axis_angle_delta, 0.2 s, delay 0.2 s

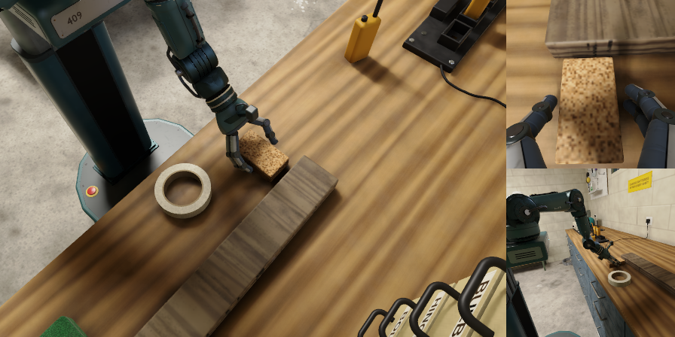R 528 57 906, 72 0 -69, 0 -100 0, 75, tips 0 -45 122, 10 44 123, -10 44 123. Camera 771 -270 1595, -29 37 -88, 76 65 2

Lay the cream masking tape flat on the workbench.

position: -2.2 -3.2 5.4; rotation: -0.03 0.24 -0.97 2.3; gripper: 4.8; thumb: 0.0 1.3 0.0; index: 0.0 -1.4 0.0; middle: 0.0 -1.4 0.0
